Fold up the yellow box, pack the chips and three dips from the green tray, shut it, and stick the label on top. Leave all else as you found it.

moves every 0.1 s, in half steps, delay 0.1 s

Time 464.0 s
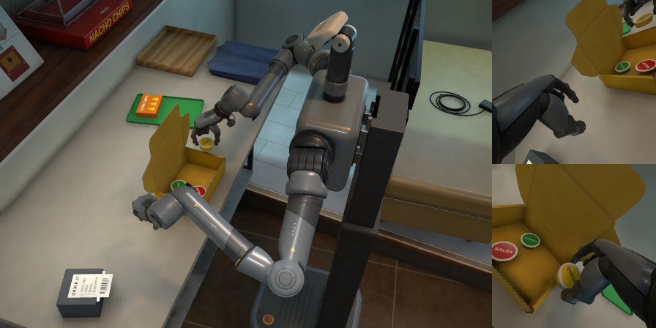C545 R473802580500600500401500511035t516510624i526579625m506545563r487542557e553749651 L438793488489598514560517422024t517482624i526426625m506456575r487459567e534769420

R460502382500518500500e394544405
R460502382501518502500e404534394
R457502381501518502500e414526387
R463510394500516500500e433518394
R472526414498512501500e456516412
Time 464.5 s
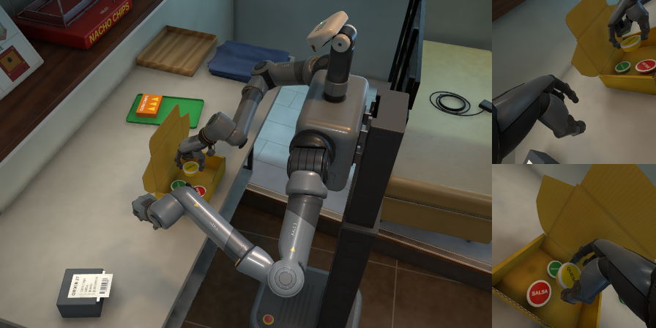C545 R461802549500600500404500528035t516510624i526579625m506545563r487542557e525760625 L438793487489598514560517422024t517482624i526426625m506456575r487459567e534769420

R482548447498508501500
R493570479
R499578498
R501570502
R501554502e507512497
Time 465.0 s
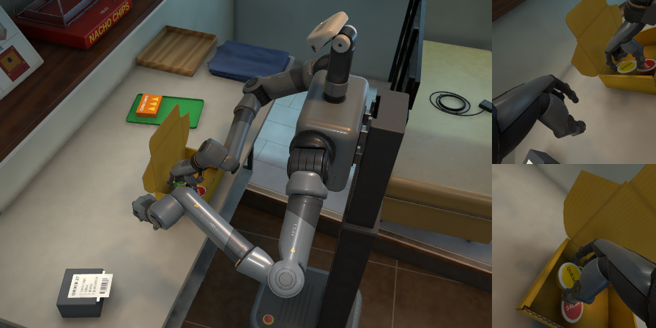C545 R457814536501600500406500535035t516510624i526579625m506545563r487542557e521765610 L438793487489598514560517422024t517482624i526426625m506456575r487459567e534769420

R500540500
R500524500
hold
R503504501
hold
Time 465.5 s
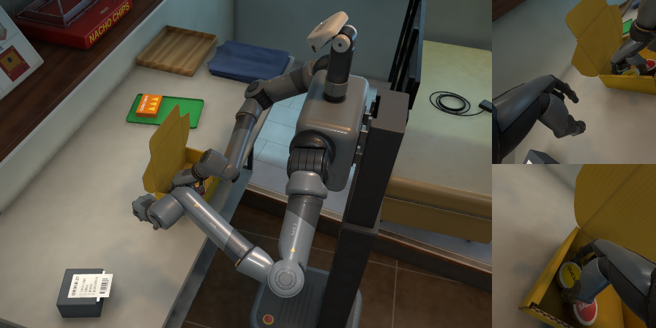C545 R457826536500600500406500534034t517511624i526578625m506545563r487542557e522768609 L438793487489598514560517422024t517482624i526426625m506456575r487459567e534769420

hold
Rt501504500i500496500
Rt500499500i500499500
Ri500501500
Rt500498500i500501500
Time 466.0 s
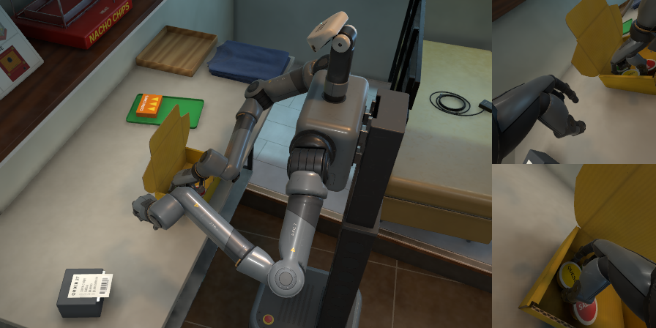C545 R457826536500600500406500534035t517510624i526579625m506545563r487542557e522768609 L438793487489598514560517422024t517482624i526426625m506456575r487459567e534769420

Rt500498500i500502500
Rt500497500i500503500
Rt500495500i501507500m500499504r500499504
Rt500497500m500500506r500498506
Rm500500506r500498506
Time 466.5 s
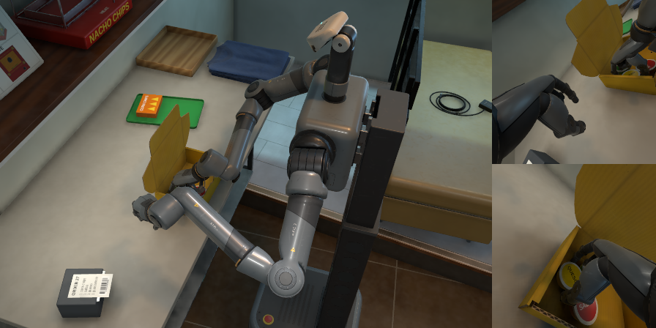C545 R457826537500600500406500534042t516506624i527585625m506544565r487541559e522768609 L438793487489598514560517422024t517482624i526426625m506456575r487459567e534769420

Rm500500506r500500506
Rm500500505r500500504
Rm500500504
Rm500500503r500500501
Rr500500501
hold
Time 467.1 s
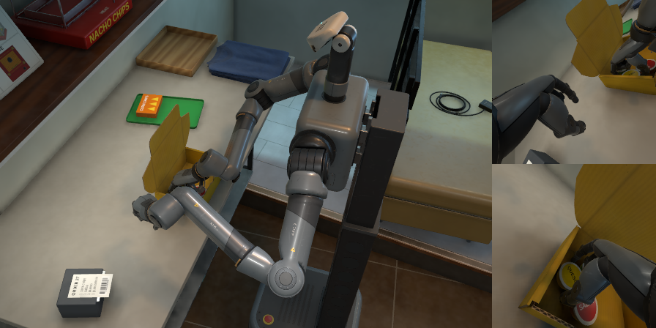C545 R457826536500600500406500534044t516505624i527587625m506544574r487540566e522768609 L438793487489598514560517422024t517482624i526426625m506456575r487459567e534769420

R500484500t501493500i501506500
R500458500t500488500i501512500
R504432505t500484498i501513500
R509414509t500488498i501512499e489472520
R516416526
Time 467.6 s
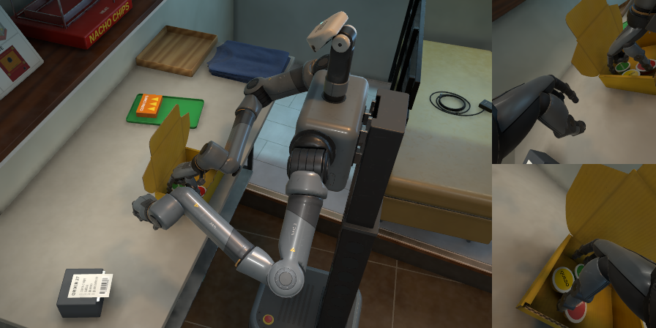C545 R458816537500600500406500534064t516492623i529601625m506544575r487540567e521766611 L438793487489598514560517422024t517482624i526426625m506456575r487459567e534769420

R521430546
R528454573502498499500
R535478596e550484587
R540492612500498500500e569480598
R541498615500496500500e583476596
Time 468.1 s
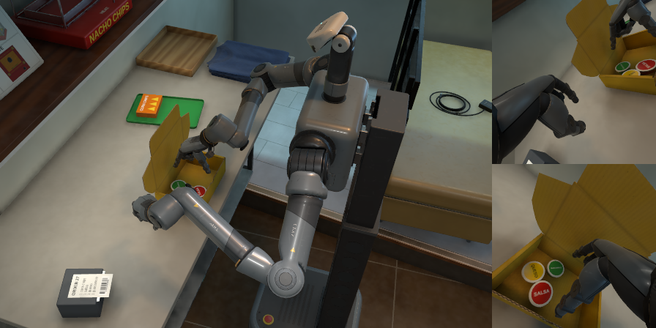C545 R465802555500600500406500533070t517487622i529603624m506544575r487540567e527761626 L438793487489598514560517422024t517482624i526426625m506456575r487459567e534769420

R541498615e591472589
R539498616e598462581
R541498615501498497500e604452574
R541498615502496499500e608440563
R537498615e606432551
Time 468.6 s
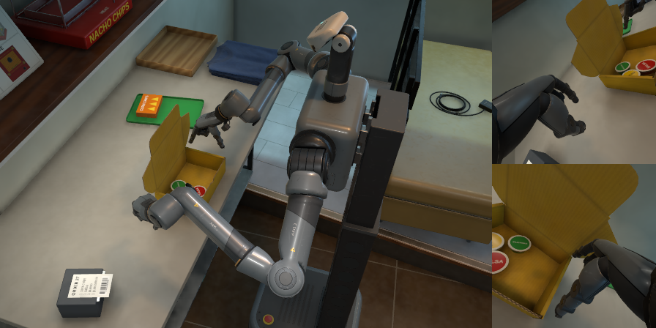C545 R475801586500600500405500530070t517487622i529603624m506544575r487540567e552751650 L438793487489598514560517422024t517482624i526426625m506456575r487459567e534769420

R532498615500498500500e602422537
R517498611
R492496604500498500500
R462496601500496500500
R438500596
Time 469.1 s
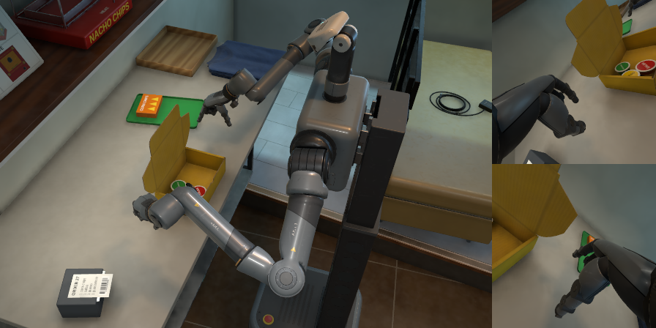C545 R480801612500600500404500528070t517487622i529603624m506544575r487540567e576733658 L438792488489598514560518422024t517482624i526426625m506456575r487459567e534769420

R423500592500498500500
R416498591
R418498590501498502500
R419498587501498502500e448512493
R421502586501498502500e440512490
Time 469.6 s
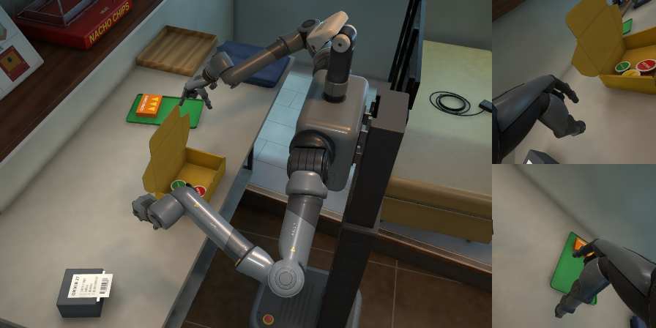C545 R458801640500600499403500526070t517487622i529603624m506544575r487540567e569733658 L438793487489598514560517422024t517482624i526426625m506456575r487459567e534769420

R422510584
R426520579502498499500
R431530575502498499500
R434538572501498502500
R435542571501498502500
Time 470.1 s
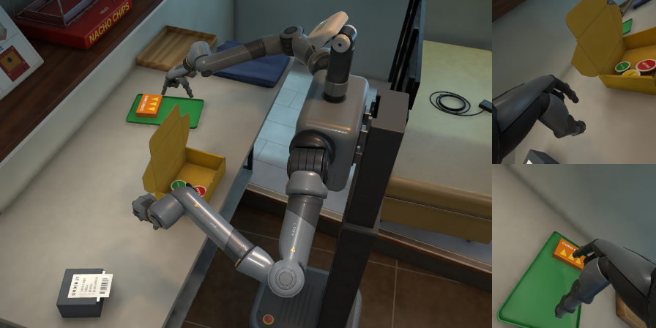C545 R438806661500600499403501524070t517487622i529603624m506544575r487540567e552738653 L438793487489598514560517422024t517482624i526426625m506456575r487459567e534769420

R450534554503498501500
R476518524
hold
hold
hold
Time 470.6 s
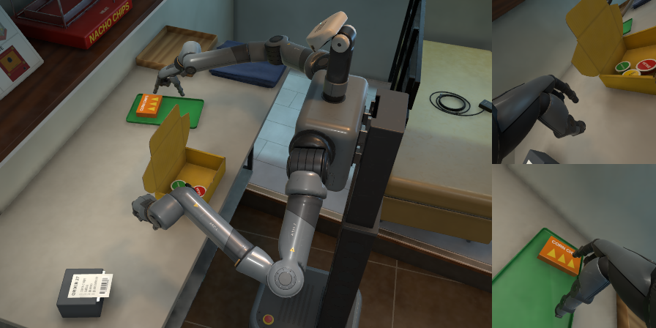C545 R430811670500600500403500522070t517487622i529603624m506544575r487540567e539743646 L438793487489598514560517422024t517482624i526426625m506456575r487459567e534769420

hold
hold
R498502501
hold
hold
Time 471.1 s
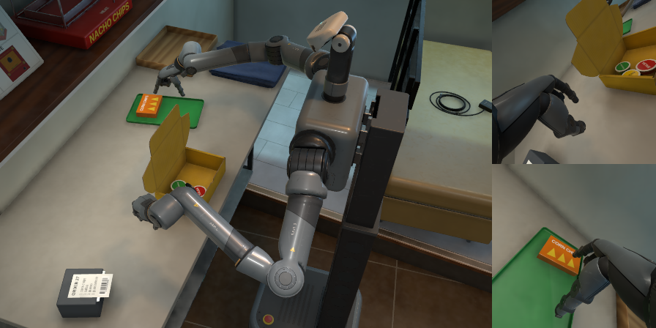C545 R430812671500600500403500522070t517487622i529603624m506544575r487540567e539743646 L438793488489598514560517422024t517482624i526426625m506456575r487459567e534769420

B501500500
B509500502
B524500506
B536500512
B538501517
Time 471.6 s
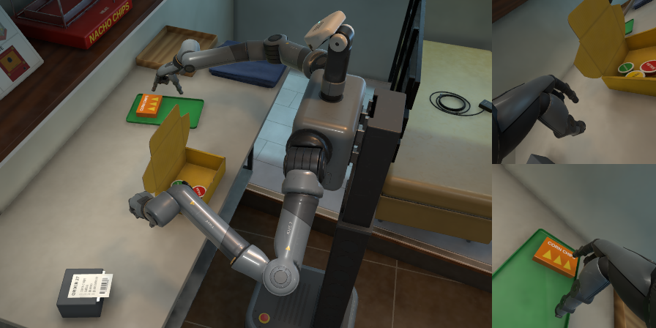C545 R426810673499600500403499523070t517487622i529603624m506544575r487540567e536743647 L433792490489598514559518422024t517482624i526426625m506456575r487459567e529769422

B531501516
B516501511
hold
hold
R521488497
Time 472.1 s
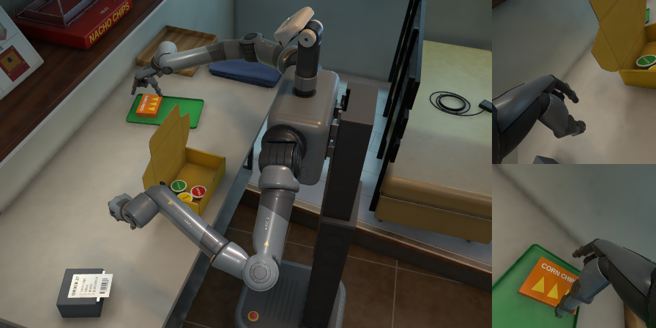C545 R407813671501600500402501519070t517487622i529603624m506544575r487540567e519743650 L422794488490599513563517424024t517482624i526426625m506456575r487459567e521769423

hold
hold
hold
hold
hold
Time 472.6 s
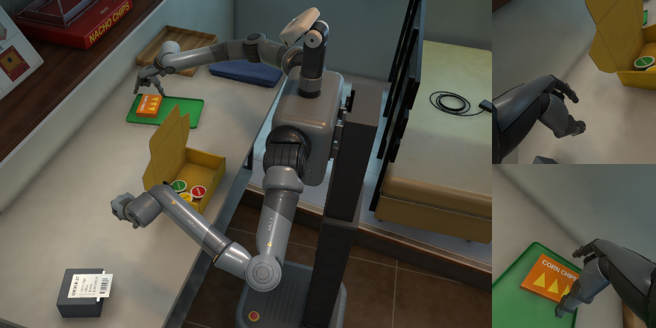C545 R409813671500600500402500520070t517487622i529603624m506544575r487540567e520744649 L422793489489599513562517424024t517482624i526426625m506456575r487459567e521769424

hold
R500528496 B500500500
R493560494
R493570494500498500500
R497552499
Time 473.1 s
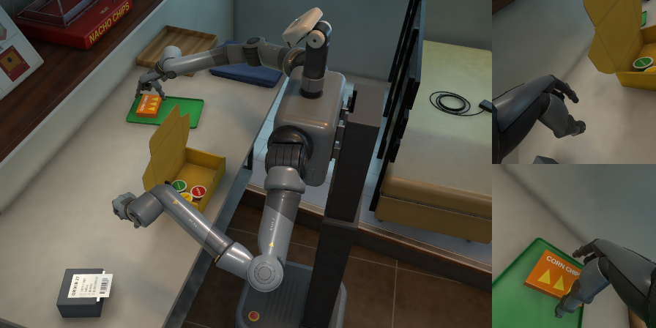C545 R409819670500600500402500520070t517487622i529603624m506544575r487540567e518747647 L423793489489598513562517424024t517482624i526426625m506456575r487459567e520769424

R504528498
hold
hold
hold
Rt500503501i500498501
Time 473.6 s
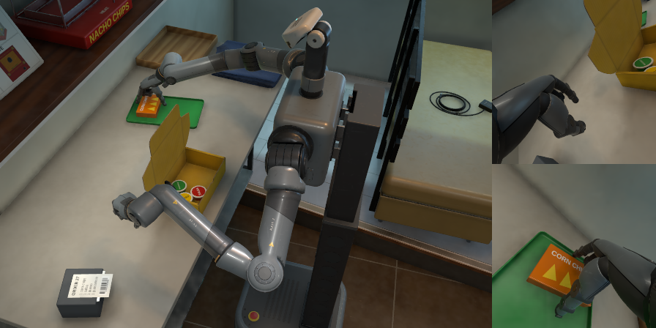C545 R409825670499600500402499519070t517487622i529603624m506544575r487540567e516750645 L423793488489598513562517424024t517482624i526426625m506456575r487459567e520769424

Rt500505502i499495501
Rt500504501
Rt500504501i499495500
Rt500505501i500496500
Ri500497500
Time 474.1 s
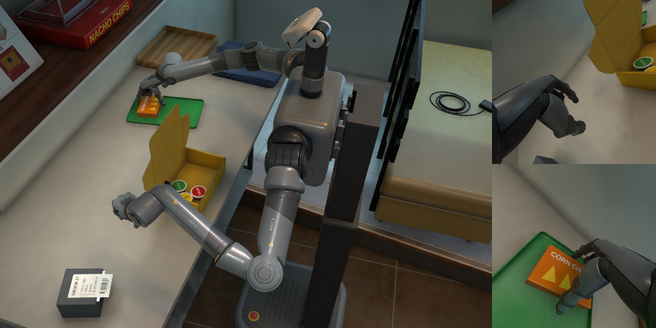C545 R409825670499600500402499519062t517492623i528597625m506544575r487540567e517750645 L423793489489598513562517424024t517482624i526426625m506456575r487459567e520769424

Ri500496500
hold
Rt500498500i500499500
Rt500502501i500497501m500500498r500500498
Rt500506501i500495501m500500497r500500497
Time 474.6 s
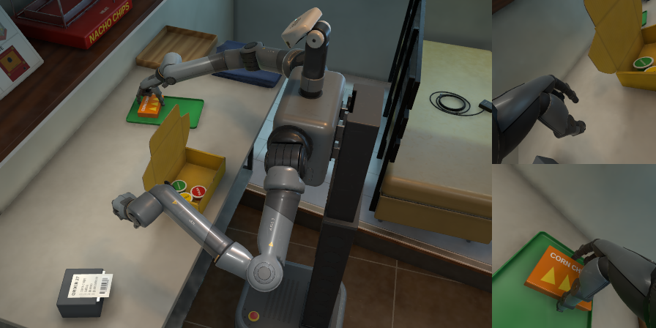C545 R409825670499600500402499519058t517494624i528594625m506544575r487540567e517750645 L423793489489598513562517424024t517482624i526426625m506456575r487459567e520769424

Rt500508502i499492501
Rm500500497r500500497
Rm500500497r500500497
Rm500500497r500500497
Rm500500497r500500497
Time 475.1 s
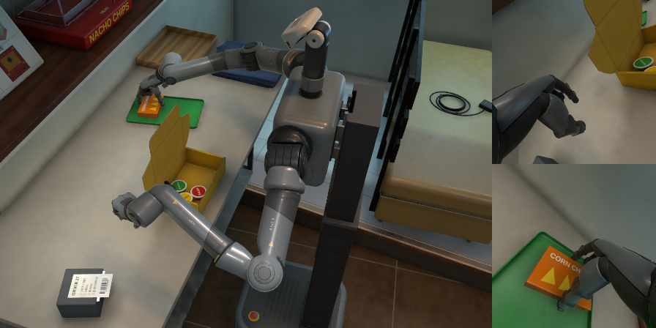C545 R409825670499600500402499519056t516496624i528592626m506544570r487540562e517750645 L423793489489598513562517424024t517482624i526426625m506456575r487459567e520769424

Rm500500497r500500497
R500502500
R500504500m500500497r500501498
R500506500
R500510500
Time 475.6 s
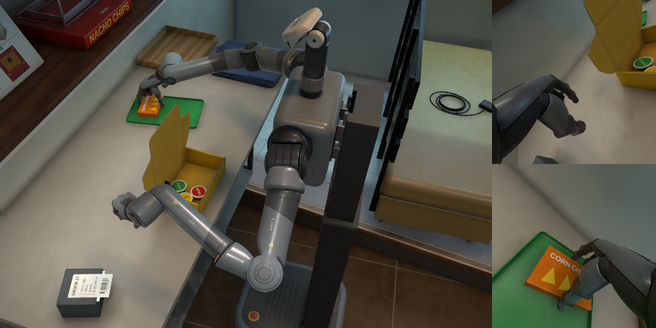C545 R409825670499600500402499519056t516496624i528592626m506544566r487541558e516750644 L423793488489598513562517424024t517482624i526426625m506456575r487459567e520769424

Rt501506501m500501498r500501499
hold
hold
hold
hold
R501478502
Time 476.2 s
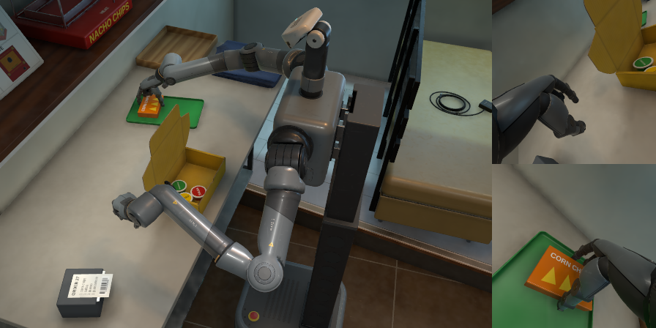C545 R409825670499600500402499519057t516495624i528592626m506545563r487542557e516750644 L423793488489598513562517424024t517482624i526426625m506456575r487459567e520769424

R501446502499498498500
R500414500500492500500
R507404492500484500500e526450532
R523416474500474500500
R539440456500466500500
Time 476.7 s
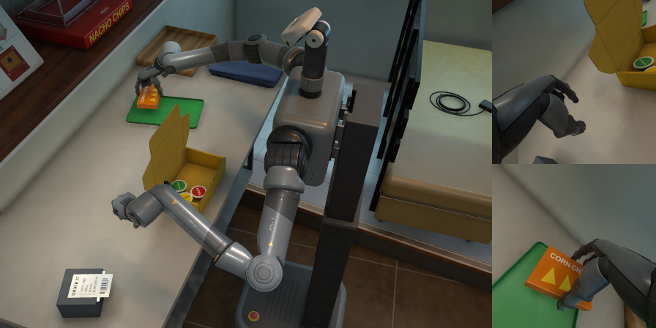C545 R409813670500600500401500515057t516496624i528592626m506545563r487542557e520743650 L423793489489598513562517424024t517482624i526426625m506456575r487459567e520769424

R558468434500458500500
R572486417499452498500
R580494409499448498500
R581494406499446498500
R582494406499448498500e549474517
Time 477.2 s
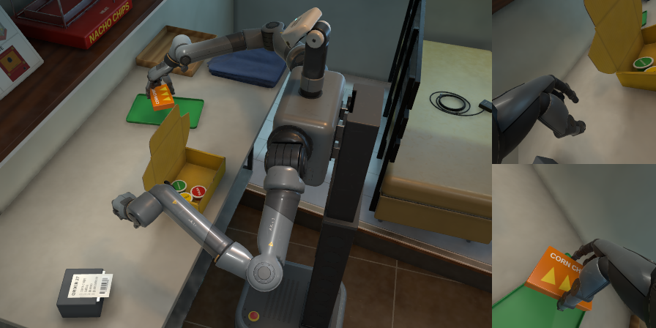C545 R426801652499600501403500474057t516496624i528592626m506545563r487542557e537736659 L423793489489598513562517424024t517482624i526426625m506456575r487459567e520769424

R576496411497450499500
R548498445497468499500
R517500479
hold
hold
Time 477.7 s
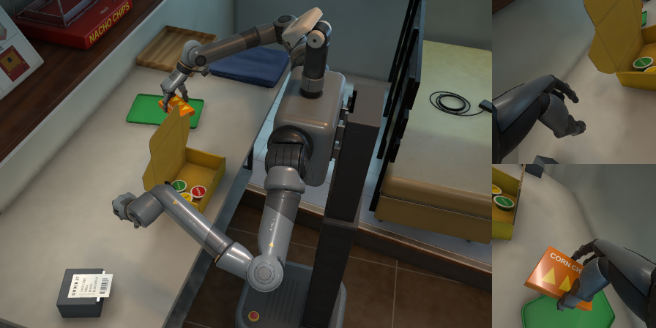C545 R441800635499600501417500444057t516495624i528592626m506545563r487542557e546732662 L423793488489598513562517424024t517482624i526426625m506456575r487459567e520769424

B499500500
B491500497
B476500492
B461501486
B450501482
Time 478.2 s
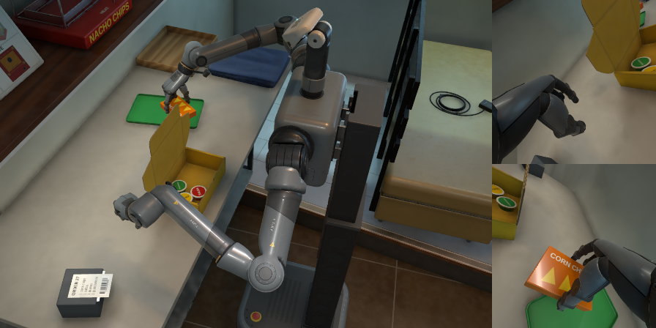C545 R444801635501600500417500444057t516496624i528592626m506545563r487542557e550732661 L426794489490599513562517423024t517482624i526426625m506456575r487459567e524769423

B446501482
B449501485
B458501487
B473500492
B489500498
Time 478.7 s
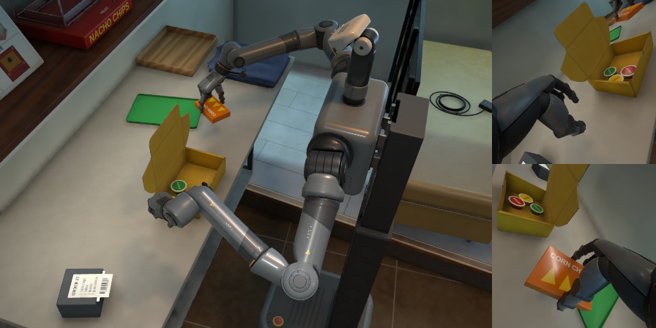C545 R476800634499600500414499450057t516495624i528592626m506545563r487542557e584732654 L449792489489598514557518420024t517482624i526426625m506456575r487459567e542769418

hold
hold
hold
hold
hold
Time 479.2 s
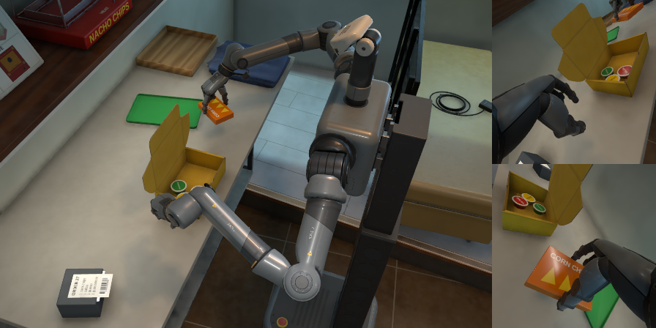C545 R479801634500600500413500450057t516496624i528592626m506545563r487542557e586732653 L451793489490599514556517419024t517482624i526426625m506456575r487459567e544769417

hold
hold
R499502492500498500500
R508502450500488500500
R516504405500476500500
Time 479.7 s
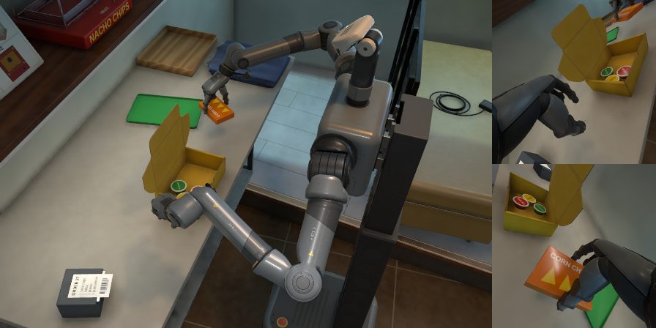C545 R480800633500600500414500450057t516496624i528592626m506545563r487542557e587732653 L452793489490598514556517419024t517482624i526426625m506456575r487459567e544769417

R513504382500470500500
R499504382500470500500
R480502384500470500500
R466502386499470498500e427526478
R456500388500472500500e416524470
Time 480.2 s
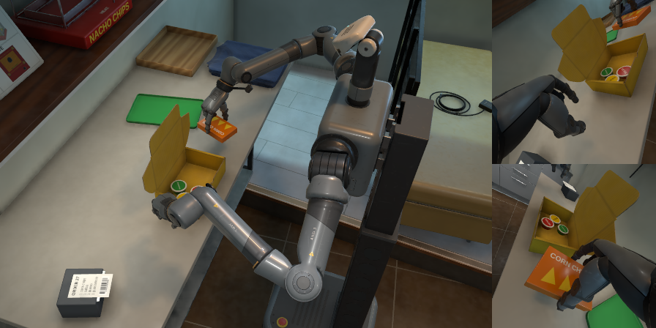C545 R481801604500600500429500430057t516495624i528592626m506545563r487542557e579737651 L452793489490598514556517419024t517482624i526426625m506456575r487459567e544769417

R453500387500472500500e412526461
R453500387500470500500e410524451
R455502391500470500500e414520445
R463514409500476500500
R474528433498484501500
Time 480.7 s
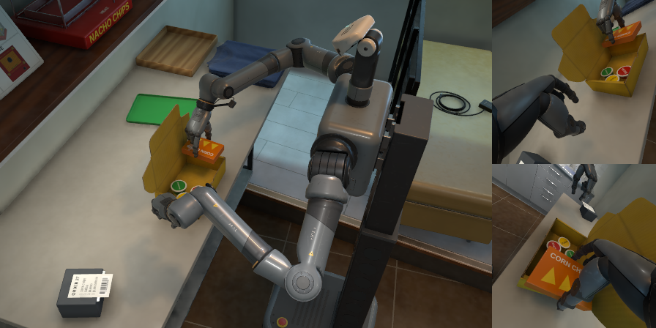C545 R468802575501600500451500413057t516496624i528592626m506545563r487542557e556743639 L452793489490598514556517419024t517482624i526426625m506456575r487459567e544769417

R486546465498492501500
R496560491
R501564502501500502500
R502560504
R500546500
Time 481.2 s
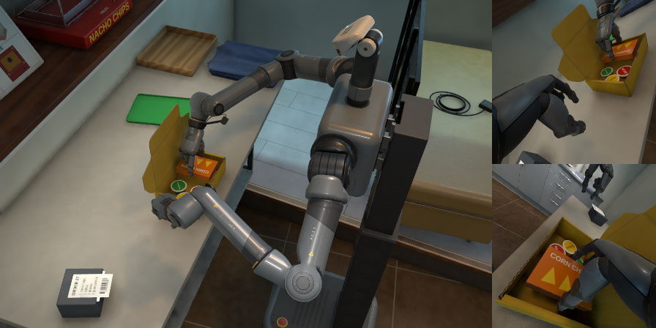C545 R465815566500600500458500409057t516496624i528592626m506545563r487542557e549751631 L452793489490598514556517419024t517482624i526426625m506456575r487459567e544769417

R500534500
R500530500
R502528499
R501516502
R501506502
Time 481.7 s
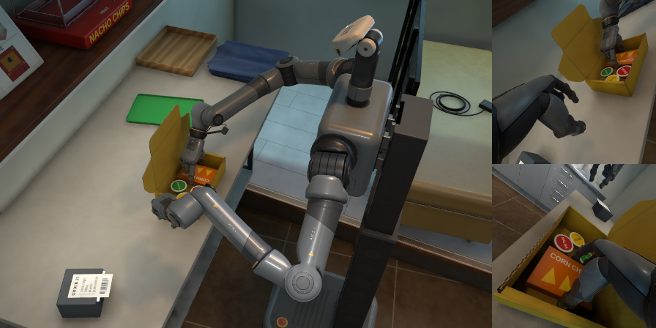C545 R465825565500600500458500409057t516495624i528592626m506545563r487542557e549755629 L452793489490598514556517419024t517482624i526426625m506456575r487459567e544769417

hold
hold
R500500500500500500500
Rt502506501i499494500r500501499
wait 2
Rt501505501i499495500
Rt501502501i500498501
Rt500499500i500501500
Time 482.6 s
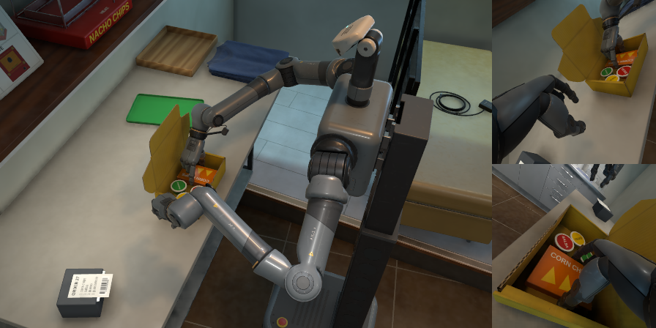C545 R465825565500600500458500409057t517495624i528592625m506545563r486543556e549756629 L452793489490598514556517419024t517482624i526426625m506456575r487459567e544769417

Rt500499500i500501500
Rt500499500i500502500
Rt500498499i500502500
Ri500502500
hold
Rt500499500i500504500m500499504r500498504
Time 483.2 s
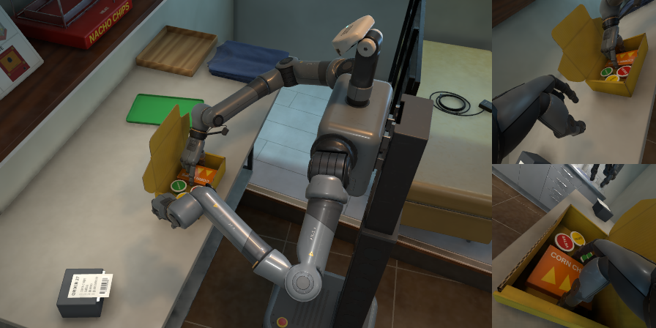C545 R465825565500600500458500409061t517493623i528595625m506545563r486543556e549756629 L452793489490598514556517419024t517482624i526426625m506456575r487459567e544769417

Rt500500501m500498507r500497506
Ri500503500m500498507r500498508
Rm500500506
Rm500501505r500500504
Rr500500503
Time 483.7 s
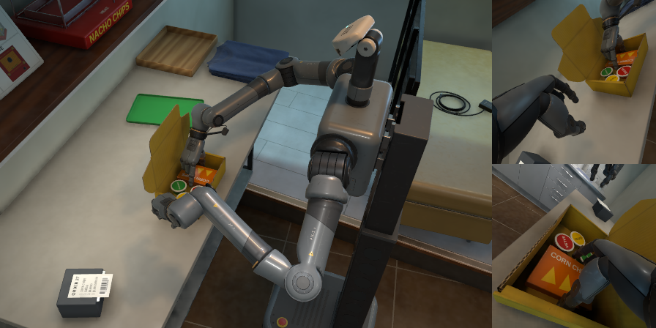C545 R465825565500600500458500409063t517492623i528600625m506543571r487540564e549756629 L452793489490598514556517419024t517482624i526426625m506456575r487459567e544769417

hold
R500486500
R500466500
R500454500
R500454500
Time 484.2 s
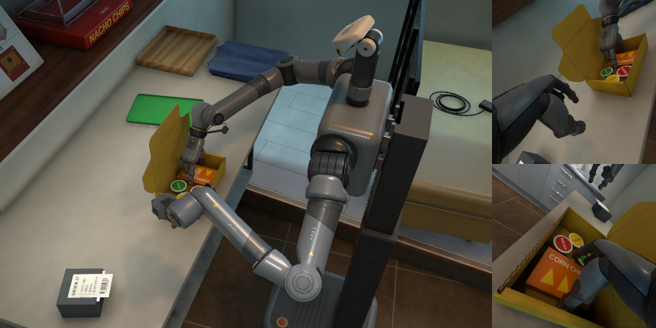C545 R465822565500600500458500409063t517492623i528600625m506544574r487540567e549754630 L452793489490598514556517419024t517482624i526426625m506456575r487459567e544769417

R500468500
hold
hold
hold
R502500499e501508497
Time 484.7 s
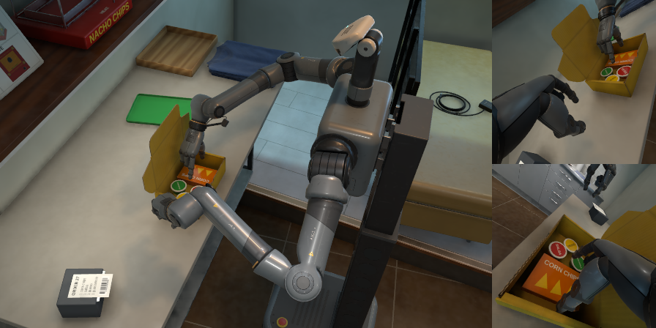C545 R465815565500600500458500409063t517492623i528600625m506544574r487540567e549752631 L452793489490598514556517419024t517482624i526426625m506456575r487459567e544769417

Re510536489
Re517562479
Re519572469
Re518570461
R500502500e517566455
